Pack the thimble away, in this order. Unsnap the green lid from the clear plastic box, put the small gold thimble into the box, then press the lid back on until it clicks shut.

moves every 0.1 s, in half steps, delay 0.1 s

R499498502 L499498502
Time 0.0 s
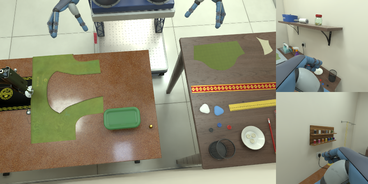C570 R452644351519561423413474458081t513490603i518589604m503590605r489590602e472591472 L557637358470560426408502539081t513510603i518411604m503411605r489410602e518592477

Rt500499500i500502500
Rt500493497i500508496m500505498r500502499
Rt498486492i500515491m500512493r500508496
Rt499482488i500518487m500518488r500514492
Rt498485488i500516488m500513490r500515489
Rt501491492i500512490m500511492r500511492
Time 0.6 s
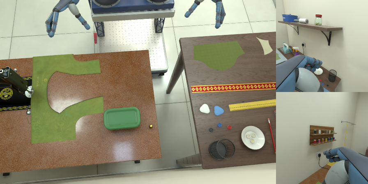C570 R452644351519561423413474458081t511478597i518600599m503600600r489597599e472591472 L557637358470560426408502539081t513510603i518411604m503411605r489410602e518592477

Ri500505495m500506495r500508493
Rr500506495
Rt501500500i500497502m500499501r500502499
R505508495502496501500t500504504i500494505m500495504r500496503 L496510493500504500500
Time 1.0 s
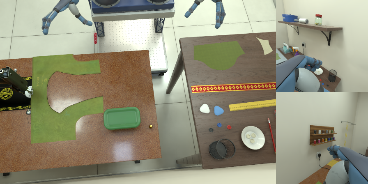C570 R452644351519561423413474458081t512469590i518610590m503611591r489609589e472591472 L557637358470560426408502539081t513510603i518411604m503411605r489410602e518592477

R514522481503490503500t500504504 L489530478499510502500
R518528474503488505500t500504503m500496503r500496503 L487538472498512501500
R515526475503490505500t500503502i500497502m500499501 L487536474498510501500
R512522478503490503500t500513507i500491505m500495502 L487532478499510502500
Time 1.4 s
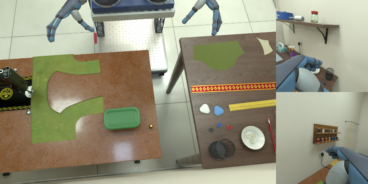C570 R455649347522563426416474453081t512473593i518605594m503606595r489606592e470590467 L555642354465559427410501544081t513510603i518411604m503411605r489410602e526591474

R512522480503490503500t500502501i500498501m500499501 L489530478499510502500
R514524481505490504500t500496497i500502498 L488532476498510501500
R514526479505490505500t500494497i500505497 L486534475498510501500
R515526477503488505500 L484536475499512502500
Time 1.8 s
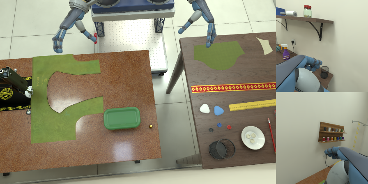C570 R458654342525566430420473446081t513477596i518601596m503604596r489605592e468590460 L553650348459558430413500550081t513510603i518411604m503411605r489410602e535590468

R517528478503488503500 L486536475499512502500
R517530478505488504500 L484538475498512501500
R521542468507484506500 L480552466497516503500
R529558456508478508500 L473572453499522504500
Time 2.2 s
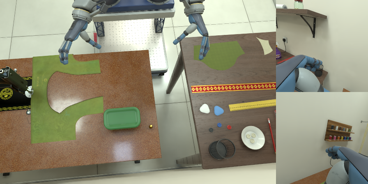C570 R461661336529570434426473438081t512474594i518604595m503604596r489605592e467591451 L549658342453557433418500558081t513510603i518411604m503411605r489410602e536591457

R535568449509474511500 L469584448499526504500e494528386
R534570451511472511500 L469586448496528505500
R534570453512472509500 L468586450496528505500
R533572455510472509500 L468586452496528505500
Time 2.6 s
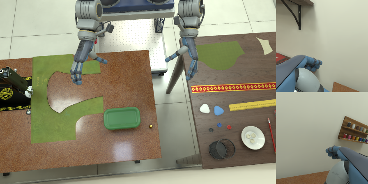C570 R468676326535577446441473424081t512474594i518604595m503604596r489605592e464595433 L542676331439555442430498572081t513510603i518411604m503411605r489410602e534596434

R532574457509472511500 L470588452496526505500
R531576457509472511500 L469590454497528503500
R530576458512470509500 L468590456497528503500e509578405
R527576462512470509500 L470590457496528505500e512586410
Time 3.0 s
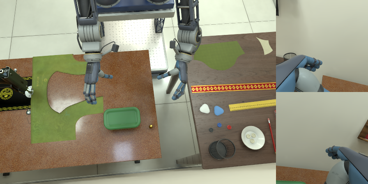C570 R476693316539583461461476411081t512474594i518604595m503604596r489605592e459603415 L535695321426551456447498585081t513510603i518411604m503411605r489410602e536610411

R527576464511472511500 L472592459496530505500e516592417
R526576466511472511500 L473594462496530505500
R521570468510472509500 L474590466497528503500
R516564473508476508500 L477584469497526503500
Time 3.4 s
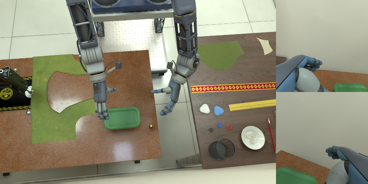C570 R482710308539589478484483403081t512474594i518604595m503604596r489605592e453616400 L528716312416547472468498595081t513510603i518411604m503411605r489410602e540630392

R512554478506480508500 L482574474497524503500
R513546483507482506500 L484564481497520503500
R508536486505486505500 L490550485497516503500
R507528489505488504500 L493538488499512502500
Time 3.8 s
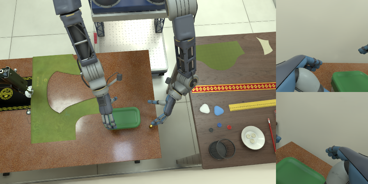C570 R485723303536593489501488401081t512474594i518604595m503604596r489605592e445629390 L523733306411545487486500599081t513510603i518411604m503411605r489410602e544649383

R504516495 L495522495500508500500
hold
hold
hold
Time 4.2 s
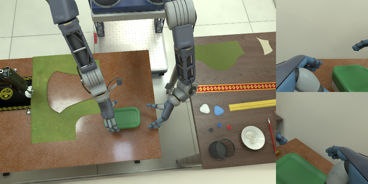C570 R485728301535593494506491401081t512474594i518604595m503604596r489605592e442634388 L522739305410544493492500600081t513510603i518411604m503411605r489410602e545657380

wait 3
R501496504 L499496502
hold
L499496502
hold
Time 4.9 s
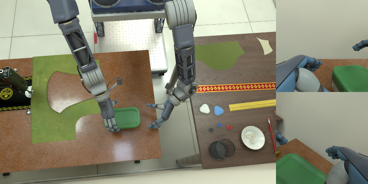C570 R485727302535593493506491401081t512474594i518604595m503604596r489605592e442634388 L522738305411544493492500600081t513510603i518411604m503411605r489410602e545657380

hold
R517508505498500506500 L485510500e486510496
R535522508499498512500 L471522500e479520492
R549530509498498514500 L461528500
R552534508498500514500 L457530499500498500500
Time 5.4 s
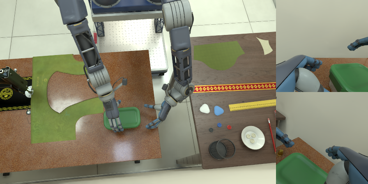C570 R490731302530595493508490401081t512474594i518604595m503604596r489605592e450632386 L518742304411544493492500600081t513510603i518411604m503411605r489410602e542658380

R546536506499500512500 L457526499
R534536503499500510500 L461522498
R522536502 L466516497
R514534502 L469512498
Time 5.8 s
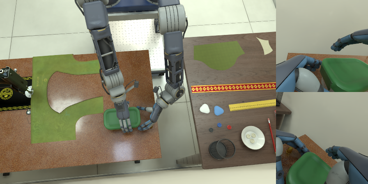C570 R499739303522597493509491401081t512474594i518604595m503604596r489605592e469634384 L509748304411544492491500600081t513510603i518411604m503411605r489410602e538663378

R506526500499500502500 L477510500
R504518499 L483506502
R502508501 L491502502
Rt500501500
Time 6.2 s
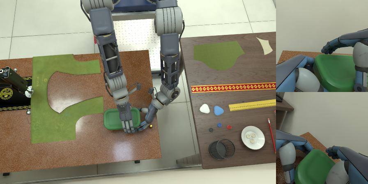C570 R501745303521597493509491401081t513474594i518604595m503604596r489605592e473638381 L504750303411544492491500600081t513510603i518411604m503411605r489410602e536665378

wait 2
Rt500501500i500494504m500495504r500495504 Lt500496501i500505501m500505500r500505500
Rt499500500
Rm500494504r500495504 Lt500496501i500506501m500505500r500505500
Rt500499499i500495503m500494503r500494504 Lt500494500i500501500m500505500r500505500
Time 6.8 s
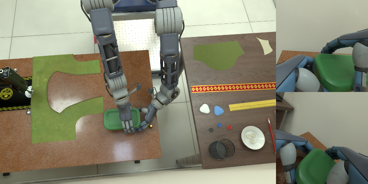C570 R501745303521597493509491401081t513473593i518600597m503601599r489602595e473639381 L505750303411544492491500600081t513508604i518414605m503414605r490414602e536665378

Ri500496503m500494504r500494504 Lt500494500m500505500r500505500
Ri500496503m500494503r500494503 Lm500505500r500505500
Ri500501500m500495503r500494503 Lt500501500m500505500r500505500
Ri500500499m500494502r500494503 Lm500501500r500505500
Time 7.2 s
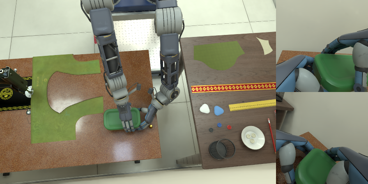C570 R501745303521597493509491401081t513472592i518597600m503594603r490596599e473639381 L504750303411544492491500600074t513503604i518414605m503419605r490419602e536665378

Ri500498500m500499500r500499500 Lt500479501i500512502m500505500r500503500
Rt500514508i500487505m500495500r500497501 Lt502459496i499523502m500510500
Rt501529513i499477507m500489501r500494502 Lt504446487i499532500m500516498
Rt502542513i499470506m500483501r500492502 Lt504448487
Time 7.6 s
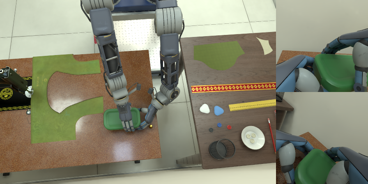C570 R500745303521597493509490401081t513473593i518595600m503592604r489594600e473639381 L505750303411544492491500600070t512501605i518416605m503421605r490424602e536665378

Rt504538509i499471504m500484501r500491502 Lt506451486i499533498m501516498r500501500
Rt504541506i500465505m501478501r501492502 Lt508460484i500534492m501517497r500511500
Rt503541505r501488502 Lt509468488i501531493r500514500
Rt501541505 Lt509474491i501525495m500513498
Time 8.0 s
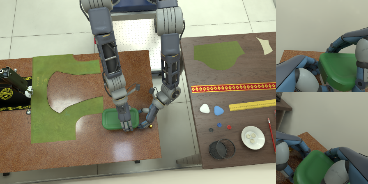C570 R499744302521597492508490401081t513483600i516590603m502588604r489589601e472638381 L506750304411545492491499600038t508481604i516428606m503433604r490426602e536665378

Rt500541504m502479500 Lt509481494i501517497m500507499
R510510509 L485492502497502503500t504490498i500508499m500503500r500499500
R506510508 L489488503496502505500t499500500i499500500m500499500r500495500
R504510509t498539504i500463505 L493488504498502508500t499502500i500497500m501497500r500493500
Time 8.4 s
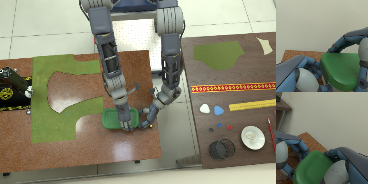C570 R499743302521597492508490401081t515484601i516592603m501589605r488588602e472638382 L507751303411545492490500600033t509481604i516432606m503438604r490437602e536665378

R501510511 L496488507497502510500t500503500i500496500m501495500r500492500
R499508512t495538504m503477500r502488502 L499490510499500510500t503514500i501490500m501489500r500488500
R498508514 L499494510499500510500t506528500i502479498m500476500r500482500
R498510514t492537504i501461505 L499498510499500510500t506532497i503479496m500477500
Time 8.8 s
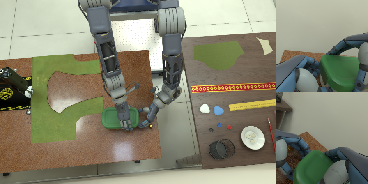C570 R499743303522597492509490401081t517484601i516594602m502589605r489589601e471637382 L506749305408539492491500600044t507485604i516426606m504431605r490427602e538665378

R499510512 L500500508499500510500t504519498i502490498m500485500
R499510512t490536504i500461505 L500500508497500510500t502506499i501500500m500496500r500494500
Lt500498501i500502501
R498508508 L501498504499500504500t500498501r500498500
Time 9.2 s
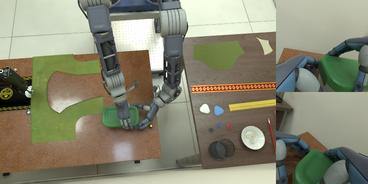C570 R499743305522597492509490401081t516483601i518593603m503589605r490589601e471636382 L506749306406532491491500600081t513513602i518410604m504410605r490412602e540667378

R498508508
hold
hold
Ri499461505m502475500r501487503 L490502499500500506500
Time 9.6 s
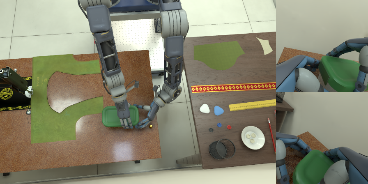C570 R499743305522597493509491401081t515483601i518593603m503589605r490589601e471636382 L506749306405531491491500600081t513511603i518411604m504410605r489410602e541668378

L482506497498500514500
L480506497499500512500
L483502495500500506500
L486500498
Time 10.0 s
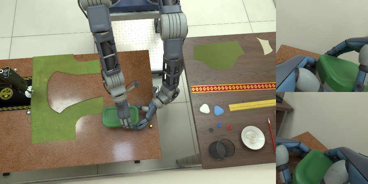C570 R498743305522597493509491401081t514483601i518593603m504589606r490589602e471636382 L503750306403524491491500600081t513511603i518411604m504410605r489410602e541672377

L492500500499500502500
hold
Rt494536504i499460504
hold
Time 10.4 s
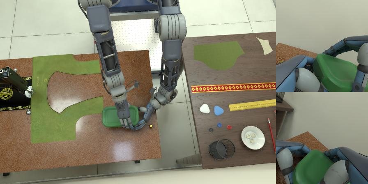C570 R498743305522597493509491401081t514483601i518593603m504589606r490589602e471636382 L501750305403522491491500600081t513511603i518411604m504410605r489410602e540673377

hold
Lt500495501i500505501m500505500r500505500
hold
Lt500496501i500506501m500505500
Li500505500m500505500r500504500
Li500505500m500505500r500504500
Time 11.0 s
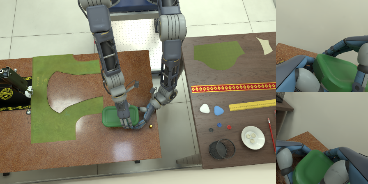C570 R498743305522597493509491401081t515483601i518592603m504589606r490589602e471636382 L501750305403522491491500600079t513507604i518416605m504415605r490415602e540673377

Li500499500m500505500r500504500
Lm500505500r500504500
Lt500489502i500506501m500502500r500506500
Lt501469502i499519501m500508500
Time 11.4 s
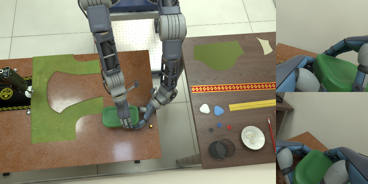C570 R498743305522597493509491401081t515483601i518592603m504589606r490589602e471636382 L501750305403522491491500600077t513507604i518416605m504419605r490420602e540673377

Lt502450496i499529499m500514499
Lt503445492i499531498m500517499
Lr500507500
Rt495537504i499462504r500487503 Lr500508500
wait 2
R498502506499500496500
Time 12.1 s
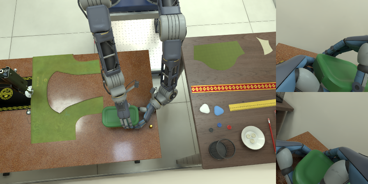C570 R498743305522597493509491401081t515483601i518592603m504589606r490589602e471636382 L501750305403522491491500600071t512503605i517420605m503420605r489424602e540673377

R498496506500500494500
R498492506500500492500
R499486504500500492500
R499482504
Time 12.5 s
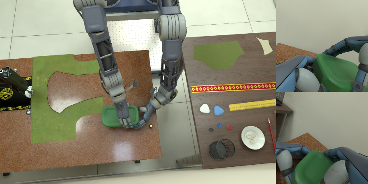C570 R498743306527596493508491401081t515483601i519592603m504589606r490590602e467636382 L501750305403522491491500600071t512504605i518420606m504420605r489425602e540673377

R499478504
R499476504 L502502501
R499478504
R499482502
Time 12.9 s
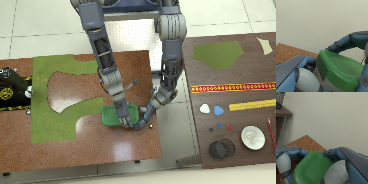C570 R498739306528596493508491401081t515483601i519592603m503589606r490590602e465634383 L501750305403522491491500600071t513503605i517420605m504420605r489425602e540673377

R500482500
R500482500
R499484502
R499490502
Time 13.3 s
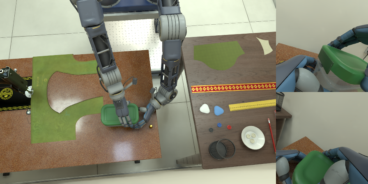C570 R498736306528596493508490401081t515483601i519592603m503589606r490590602e464632385 L501750305403522491491500600071t513503605i517420605m504420605r489426602e540673377

hold
hold
hold
R499478502t495528504i498466505m502479500r500488503 Lt501473501i500516501m500509500r501502500
R496458501t494522504i499470505m502481500r500489503 Lt500501500i500501500m500501500r500501500
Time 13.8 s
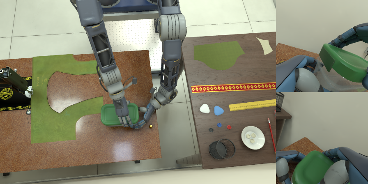C570 R498735306528596493508491401081t515483601i519592603m503589606r490590602e464632385 L501750305403522491491500600071t513503605i517420605m504420605r489426602e540673377

R473452499499500498500t494518503i499472505m502482500 Lt500502500i500498500m500498500r500498500
R447460498499500496500t494515503i499474506m502483501r500490502 Lt500503499i500496500m500496500r500496500
R422476497501502496500t495514503m502484501r500491502 L506496502501500498500t500502500i500492499m500491500r500487500
R410488496501502496500t495513502i499475505 L512492503t500503499i500493498m500491500r501484499
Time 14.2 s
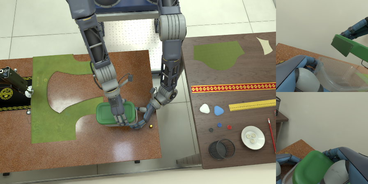C570 R492726305529595493508490401081t514483601i519592603m503590606r490590602e455628389 L501750305403522491491500600078t513507604i517417605m504418606r489424602e540673377

R406496495500502494500t495512502i499476505m502485500r500492502 L518488503499500496500i500496499m500495500r501489500
R407498493500502494500m502486500 L522486504500500494500
R415496493500502494500t496511502i499478505m501487500r499493502 L528482504500500492500i500499500e503478503
R424496496 L530476504500500492500e501472504
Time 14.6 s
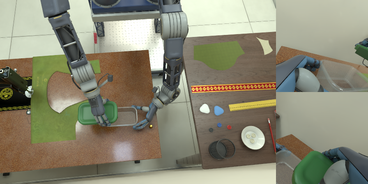C570 R473725304533594493506490401081t514483600i519590604m504588606r490589603e433633393 L505748305404526491491500600081t513510603i518411604m503410606r490409602e541670377

R435496497501502496500m501488500r499494501 L530470504501500490500
R445498497i499479504 L530464504501500488500
R457498499t496510502r500495501 L530462504501500488500
R469498500499500498500i498480504r500494501 L526468503501500490500
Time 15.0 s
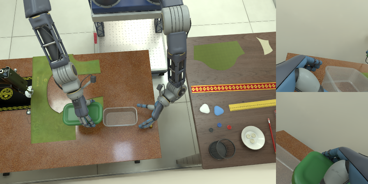C570 R458725303535593493504491401081t514483600i519590604m503587606r490588603e417640397 L512742306406533491491500600081t512510603i518411604m503410606r490409602e542662379

R484498500 L516480502
hold
R501498502
hold
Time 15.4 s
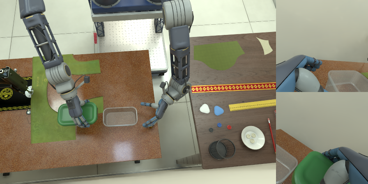C570 R454725302536593492504490401081t513482599i518589604m504587606r490587603e413643399 L515738306408537491491500600081t513510603i518411604m503410606r490409602e542657380

hold
hold
hold
hold
hold
hold
hold
Rt498510503m501490500
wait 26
Lr500501500
Li501500500r500516501
Li502500500m501500500r500544489
Lm502500500r501553468
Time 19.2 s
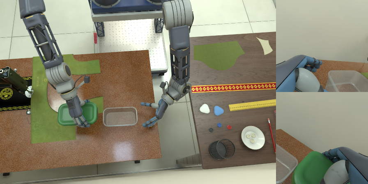C570 R454725302536593492504490401081t514482599i518589604m504587606r490587603e413643399 L515738306408537491491500600081t512510603i518411604m503410606r490418603e542657380

Lr502540455
Li501500500r502516463
hold
Lr500500493
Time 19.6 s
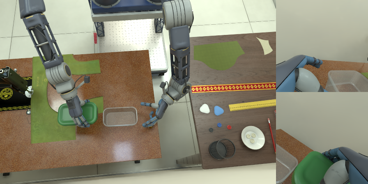C570 R454725302536593492504490401081t514482599i518589604m504587606r490587603e413643399 L515738306408537491491500600081t513510603i520411604m505410606r491466559e542657380

hold
Lr500500499
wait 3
Rt497511503i500481504r499495501 L502498501494506490500t500489501i500509501m500507499
L504498499488512482500t500484501i500515501m500512499
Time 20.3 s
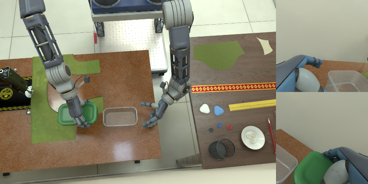C570 R454725302536593492504490401081t514482599i518589604m504587606r490587603e413643399 L515738306408538492491501600081t513510603i520411604m505410606r492466556e542657380

L505496497485514477500t500485501i500514501m500511500
L505496497485516473500t500488500i500512500m500512500
L504496495483516471500i500511500m500512500
L505498497483516471500t500493500i500505500m500512500
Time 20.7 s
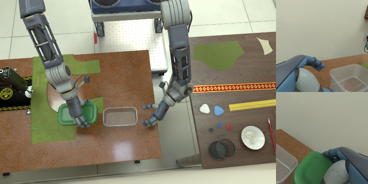C570 R454725302536593492504490401081t514482599i519589604m504587606r490587603e413643399 L516739305416554497504512599054t513493605i520428606m505425605r492466556e541656380

L505496497483518471500t500494500i500505500m500505500
L505496497483518471500m500505500
L505498497485516471500t500495500i500504500m500501500r500500499
L505498497485516473500t500499500i500501500m500502500r500500499
